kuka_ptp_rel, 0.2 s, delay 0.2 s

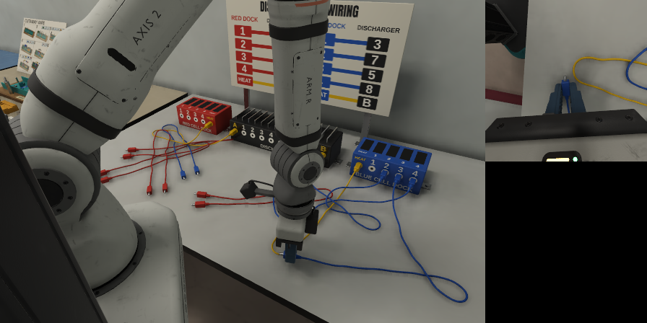R joints 82 41 137 -4 3 -140, 109 -339 791, 0 0 -100, 89 -45 -1, 12. Torso joints 533. Base. Camera -309 -173 1316, 82 -15 -56, -21 -98 -4

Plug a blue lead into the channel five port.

PTP_REL {A1 -6.09, A2 -0.97, A3 -2.94, A4 0.48, A5 3.85, A6 19.52}
GRIP(0.0)
